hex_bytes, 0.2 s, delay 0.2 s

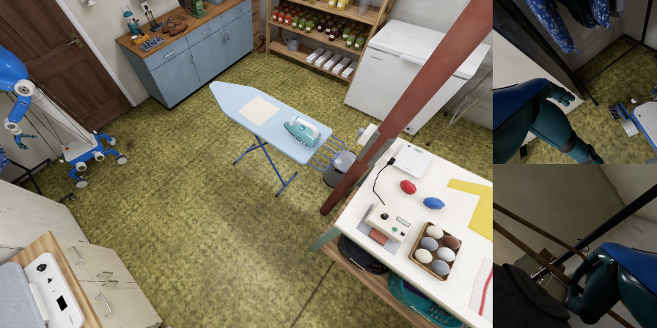R -2532 688 983, 64 -22 -74, -18 -97 13, 0, tips 17 35 106, 19 53 108, 7 45 62. L -1925 1260 1050, 11 95 30, 63 -29 71, 96, tips 15 12 123, 21 -106 124, 4 -106 125. Base. Camera 2067, -6 86 51, 100 7 0

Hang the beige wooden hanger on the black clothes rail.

800800800800800800FFF8008008008008008008008008007FF805800800800800000800800800800800800800800800800800800
